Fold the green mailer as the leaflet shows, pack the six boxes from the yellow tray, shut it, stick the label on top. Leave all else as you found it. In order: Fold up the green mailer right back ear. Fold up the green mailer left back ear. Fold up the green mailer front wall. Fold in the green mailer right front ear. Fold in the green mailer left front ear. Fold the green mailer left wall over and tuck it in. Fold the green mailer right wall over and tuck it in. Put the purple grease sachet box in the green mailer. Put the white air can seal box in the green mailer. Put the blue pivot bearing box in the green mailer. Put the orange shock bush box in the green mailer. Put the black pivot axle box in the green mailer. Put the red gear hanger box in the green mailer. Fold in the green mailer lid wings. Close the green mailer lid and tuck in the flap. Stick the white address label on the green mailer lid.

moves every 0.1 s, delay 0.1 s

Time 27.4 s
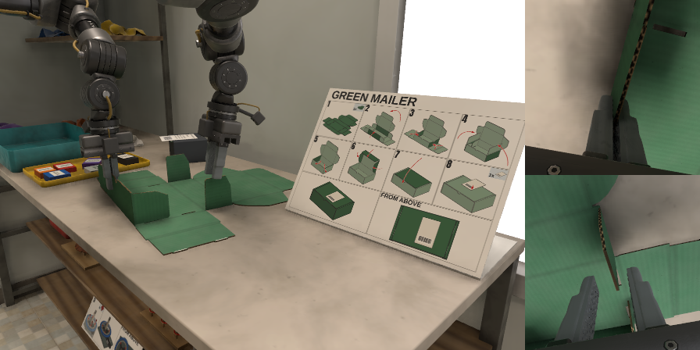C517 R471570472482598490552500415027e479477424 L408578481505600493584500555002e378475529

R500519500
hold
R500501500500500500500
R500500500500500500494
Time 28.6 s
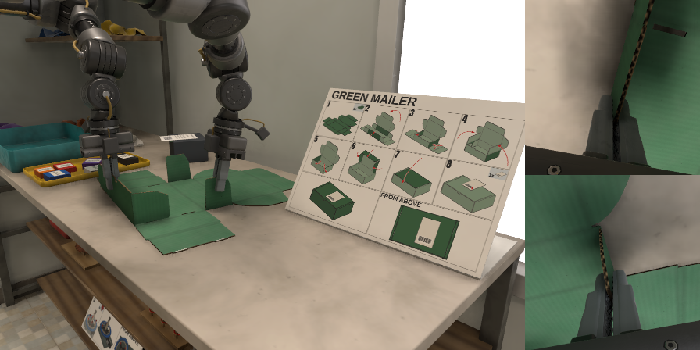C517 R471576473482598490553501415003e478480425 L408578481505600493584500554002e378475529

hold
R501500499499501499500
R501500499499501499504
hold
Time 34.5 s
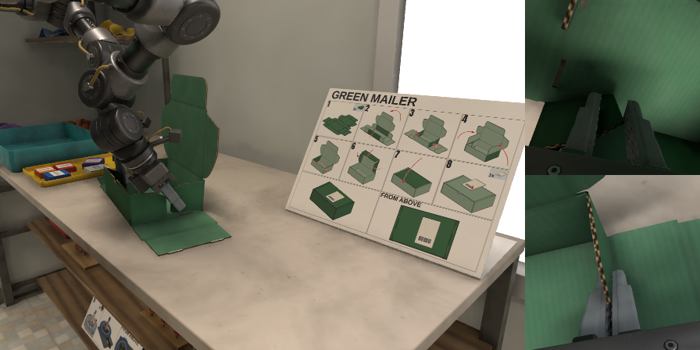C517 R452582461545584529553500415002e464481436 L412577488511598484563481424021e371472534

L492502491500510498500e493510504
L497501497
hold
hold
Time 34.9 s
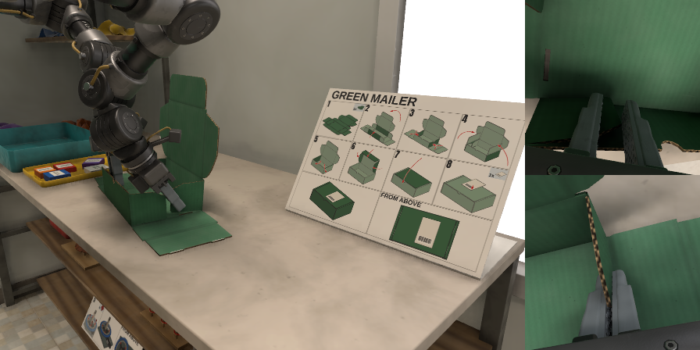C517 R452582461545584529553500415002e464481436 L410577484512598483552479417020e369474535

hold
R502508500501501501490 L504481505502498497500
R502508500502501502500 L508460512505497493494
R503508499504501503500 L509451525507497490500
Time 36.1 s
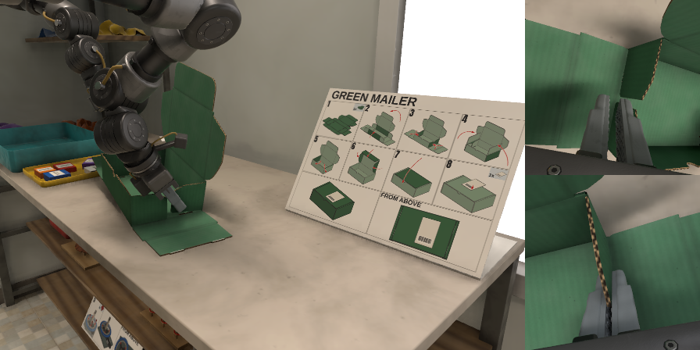C517 R452582460537583542553518417002e476484426 L407553521543590499553474419008e326461547

R502508500504501503500e515517481 L483502552500498493500
R501508500504501504500e515514481 L485510546500498493500
R501508501503501504500e513514481 L486522538499499493500
R501508501e507512487 L490533526499499494500
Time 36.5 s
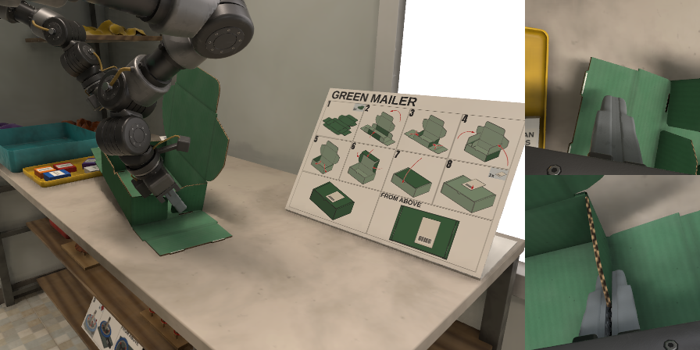C517 R452582460534582547552525418002e481488419 L400555540552586499552468420000e309467547

Re503507494 L495538513499499495500
R501508501500501501500 L505529495499498496500
L514513482498498495500
L518492476497499495500
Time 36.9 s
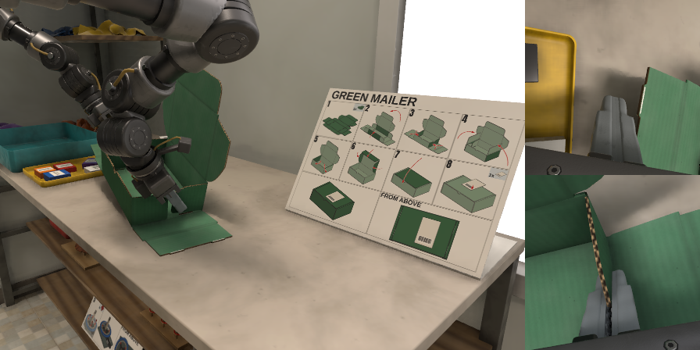C517 R452582460533582547552526418002e482489418 L400567542559581499550462422000e308475547

L516478478496499495518
L516475477493501494500
R499508503500500501500 L514484479491501493540
R499508503500500501500 L513491483490500492500
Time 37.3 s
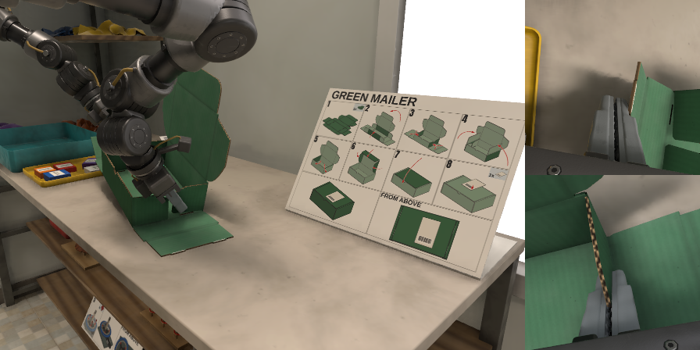C517 R453582459534582546552524418002e481489420 L404559534565576493548452426023e306474547

R499508503499501501500 L512497485489499492540
R499508503498501500500 L512502484490499492500
R499508503497501499500 L514505481490500492528
R499509503496500498500 L518508475489500492500e511517500
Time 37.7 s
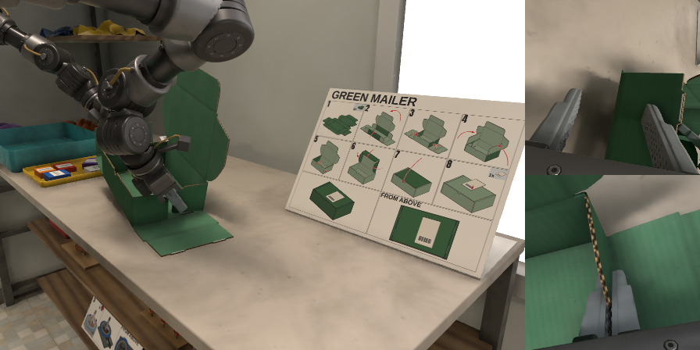C517 R453582460536583543552521417002e479488422 L408558529572567486543439434069e305479546

R499508503496500498500 L520511473489500493500
L515509481493500495500
R500508502
hold
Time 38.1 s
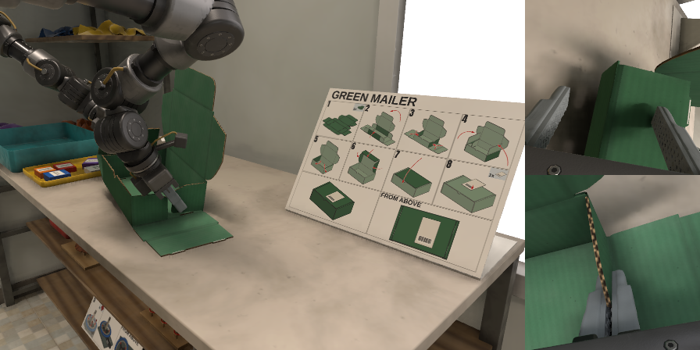C517 R453582460539584538552514416002e475488426 L414561520578559478538428442080e309485546

hold
L501502500500501501500
hold
hold
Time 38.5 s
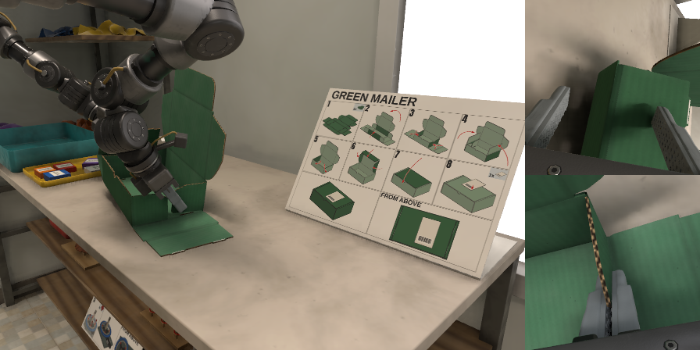C517 R453582460539584539552515416002e476488426 L414561520578559478538428442080e309485546

R500508502499500500500 L508508492498500499500
R499508502497500499500 L515514484495500497500
R499509503495501498500e487502511 L519515479494500496500
R499508503494501497500e485499514 L518511479495500497497
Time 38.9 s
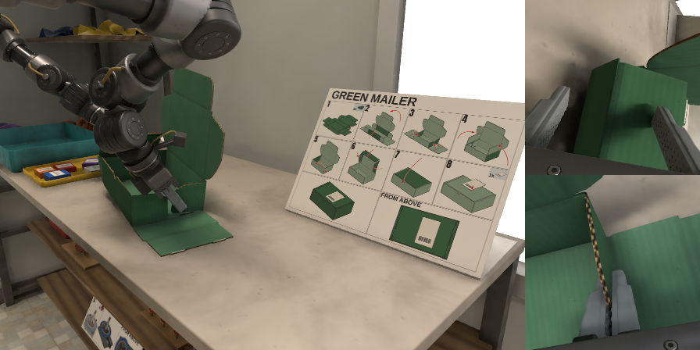C517 R452582460541584535553510416002e472487429 L417564516579555475535424445080e313490546

R499508502494500497500e484497514 L515509482499500500500
R500508502495500498500e486497511 L512509486504500503493
R500508501497500499500e491499507 L508509491510500507500
L505508495514500509495
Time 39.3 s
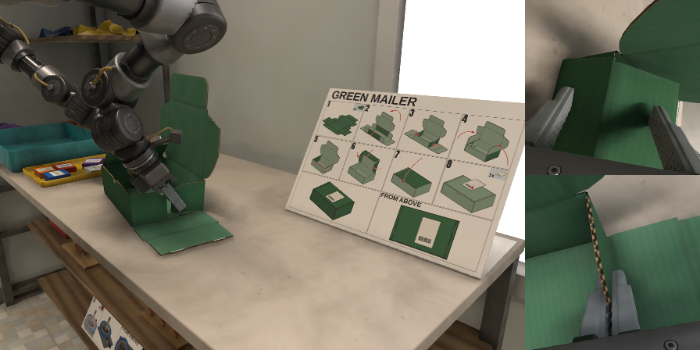C517 R452582461546584528552500415002e466485434 L422568509579556475536425444073e320492545

L504507497516500511500
L503508499517500512495
L502508499517500512500e534487500
L501509500517500512494e537486499
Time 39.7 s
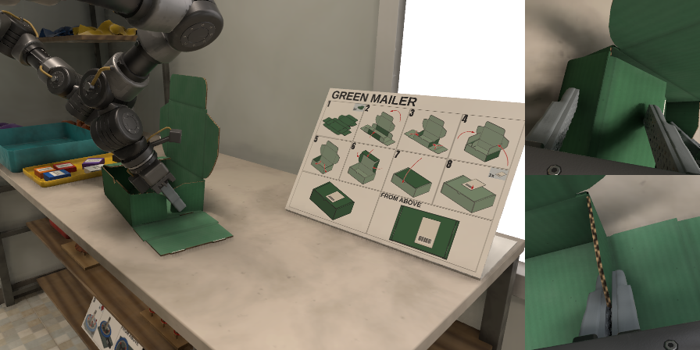C517 R452582461546584528552500415002e466484434 L423570507569572492546448428063e331488546

L501511501516500511500e541486496
L501511502516500511495e542488494
L500512502517500512500
L500512502517500512494
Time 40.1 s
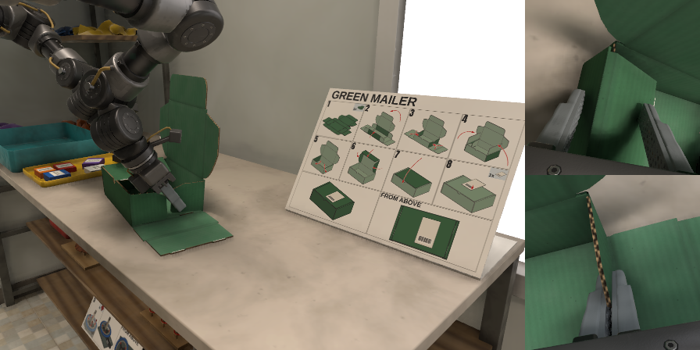C517 R452582461546584528552500415002e466484434 L423574507557581509552472419053e347483544

L500512503517500512500
L500511504517500512495
L498510505517500511500
L497509507516500511495
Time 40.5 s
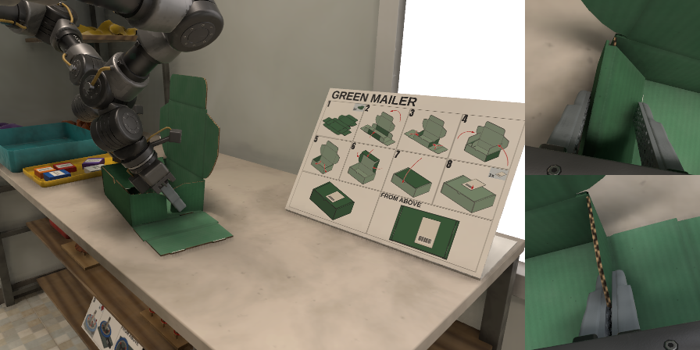C517 R452582461546584528552500415002e466484434 L422578508545585529554500416042e367481536

L496509509516499512500
L495507511516499511492
L495505510511499507500
L496504509505499504490
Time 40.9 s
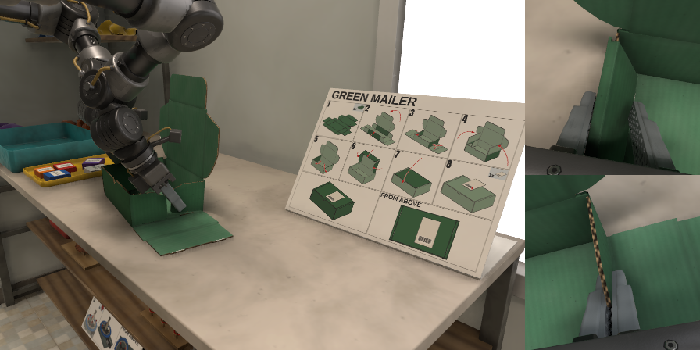C517 R452582461546584528552500415002e466484434 L421580511535583544553521418031e381482526

L497504508502499502490
L498503506501500501490
L499503505501500501490
L499503505500499501490
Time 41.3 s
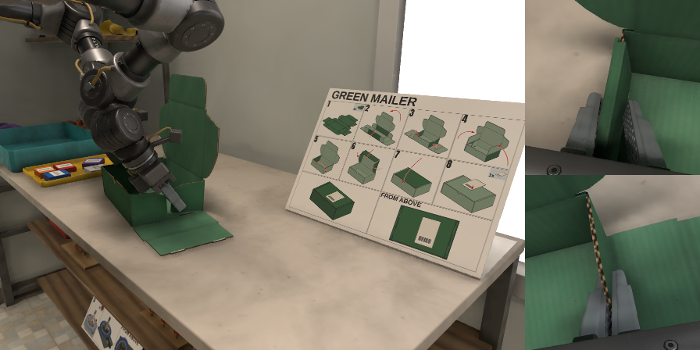C517 R452582461545585528553500415002e466484434 L420580512535582545552523418021e380482526

L499504504496499498490
L500504503492499495490
R501508501500500500500 L500503503494498496491
L500502504498498499492
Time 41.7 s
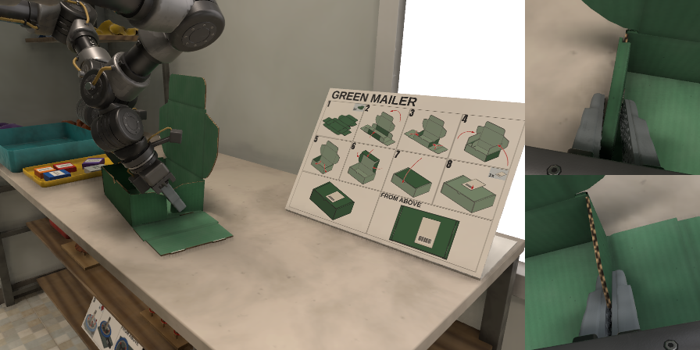C517 R452582461545585528553500415002e467484434 L420580511540584537553512416014e372482532

L500502504501499501493
L500503504502499502493
L500503505503499502494
hold
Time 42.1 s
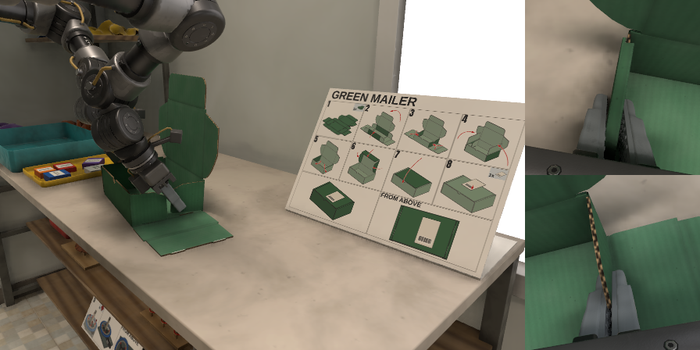C517 R452582461545585528553500415002e467484434 L420580511541584535553509416012e370482534

hold
hold
L499509505
L499514505
L499516505
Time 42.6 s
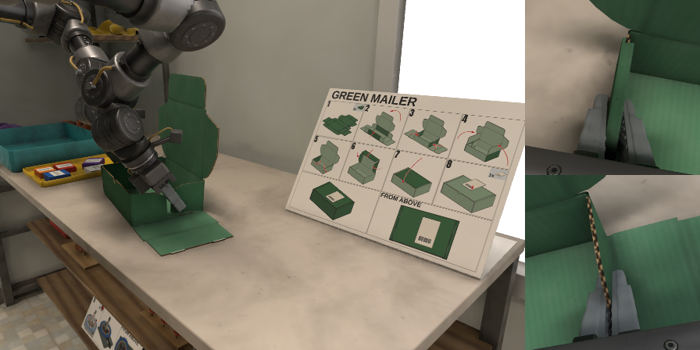C517 R452582461545585528553500415002e467484434 L420580511541584535553508416012e370482534

L499519505504499503514
L499521505503499503507e503519495
L499521506e500521496
L500517506
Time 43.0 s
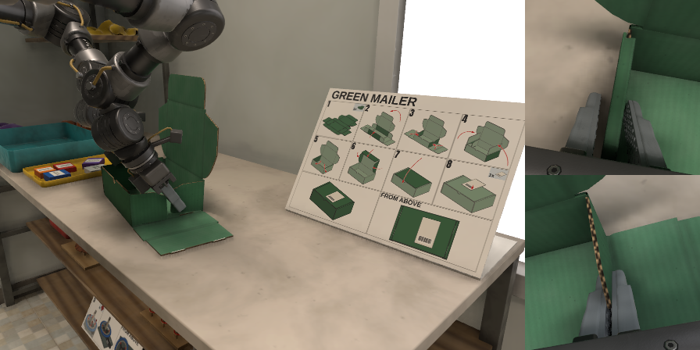C517 R452582461545585528553500415002e467484434 L420582511538586535553511416020e369485533

R501507501
hold
hold
L504506505502499495500
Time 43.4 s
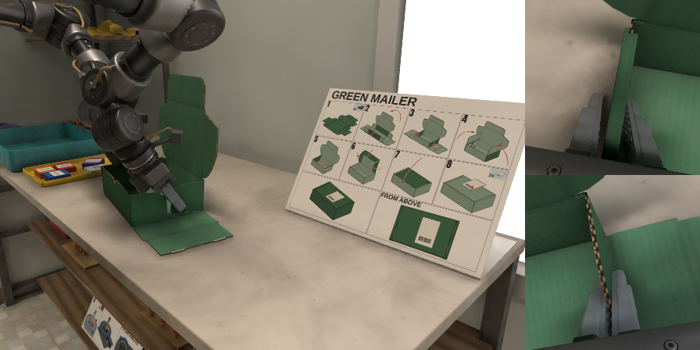C517 R452582461545585528553500415002e467484434 L419583511536587534553512416020e370485533

L504499504500498493480
L505499504497498491500
R501507501500501499515 L505502503495499491500
R502505501500500499511 L504503503497500493500
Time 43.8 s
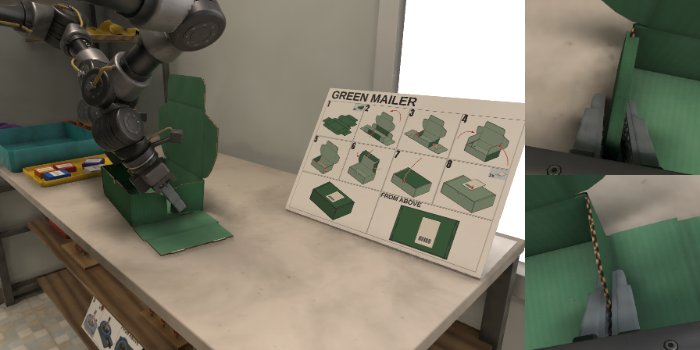C517 R452582461545585528553500415002e467484434 L420582511540587530554504416010e364485537

R503503502500499499524
R504499502
R505494502501499500500 L503503504
R505481501501498502500e507472499 L507503505501498496500
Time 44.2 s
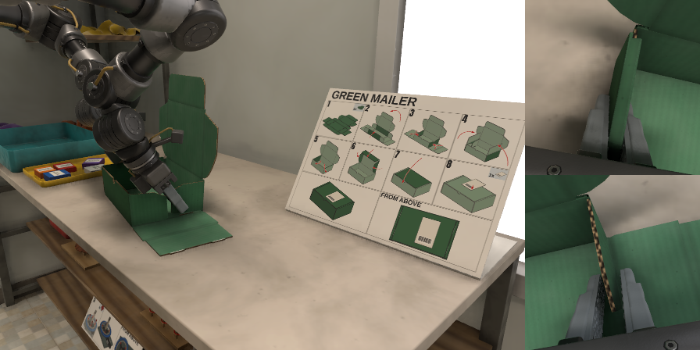C517 R453582461545585528554500416026e468483433 L421582511542586528554500416008e362485537

R505467500501497504500e511457495 L511503506500497496500
R508458499501496505500e520452487 L514503505500497496500
R511458496502496506492 L516503505499497495500
R520461493503496507500 L517503505497496493500
